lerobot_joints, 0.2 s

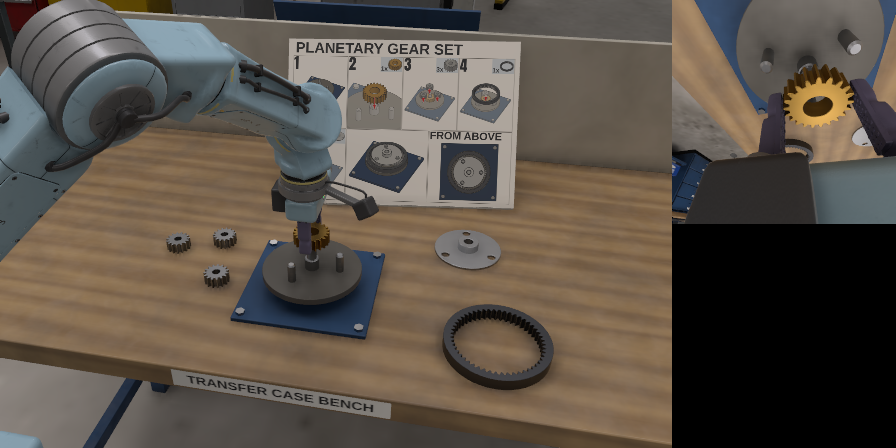R joints 61 44 35 89 -46 66 -126, 493 -363 102, 1 0 -100, 100 -1 1, 53. Torso joints 524. Base. Camera -240 -557 644, 81 17 -56, 20 -98 0
{"j1.pos": 61.5, "j2.pos": 43.6, "j3.pos": 34.6, "j4.pos": 89.1, "j5.pos": -45.7, "j6.pos": 65.5, "j7.pos": -125.9, "grip.pos": 74, "t1.pos": 523.6, "forward.pos": 0.0, "left.pos": 0.0, "turn_left.pos": 0.0}

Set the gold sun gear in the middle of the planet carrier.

{"j1.pos": 61.3, "j2.pos": 44.4, "j3.pos": 34.2, "j4.pos": 89.5, "j5.pos": -45.7, "j6.pos": 64.1, "j7.pos": -125.1, "grip.pos": 62, "t1.pos": 523.5, "forward.pos": 0.0, "left.pos": 0.2, "turn_left.pos": 0.0}
